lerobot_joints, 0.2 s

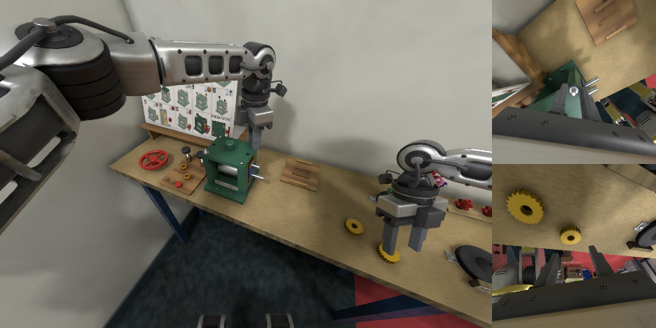R joints 91 77 -110 116 -82 99 33, 255 -357 898, -50 -5 -87, 11 -99 0, 55. L joints 103 0 -105 59 -70 84 -12, 515 -28 999, 0 0 -100, -93 -36 0, 25. Torso joints 415. Base. Camera 122 -1 1291, 72 -1 -70, -1 -100 0
{"right_j1.pos": 91.1, "right_j2.pos": 76.9, "right_j3.pos": -109.5, "right_j4.pos": 115.8, "right_j5.pos": -81.6, "right_j6.pos": 98.7, "right_j7.pos": 32.8, "right_grip.pos": 50, "left_j1.pos": 103.4, "left_j2.pos": -0.3, "left_j3.pos": -105.5, "left_j4.pos": 59.1, "left_j5.pos": -70.5, "left_j6.pos": 83.9, "left_j7.pos": -12.4, "left_grip.pos": 23, "t1.pos": 414.7, "forward.pos": 0.0, "left.pos": 0.0, "turn_left.pos": 0.0}

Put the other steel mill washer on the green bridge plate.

{"right_j1.pos": 91.1, "right_j2.pos": 76.9, "right_j3.pos": -109.5, "right_j4.pos": 115.8, "right_j5.pos": -81.6, "right_j6.pos": 98.7, "right_j7.pos": 32.8, "right_grip.pos": 50, "left_j1.pos": 103.3, "left_j2.pos": -0.3, "left_j3.pos": -105.5, "left_j4.pos": 59.1, "left_j5.pos": -70.5, "left_j6.pos": 83.9, "left_j7.pos": -12.4, "left_grip.pos": 27, "t1.pos": 414.7, "forward.pos": -0.3, "left.pos": -0.1, "turn_left.pos": 0.0}
